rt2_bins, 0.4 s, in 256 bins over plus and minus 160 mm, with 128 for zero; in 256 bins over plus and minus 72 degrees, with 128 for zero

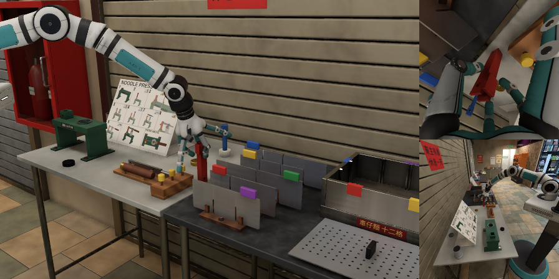R 818 107 113, 27 20 -94, -59 81 0, 43, tips 0 -30 146, 112 -37 129, 17 24 146, -17 24 146, -112 -37 129. Base. Camera 832 -1269 615, 1 95 -31, 100 -2 -2

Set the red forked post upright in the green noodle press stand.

0 130 130 120 128 128 128 184 128 128 128 128 128 128 128 128 128 128 128 128 128 128 128 128 128 128
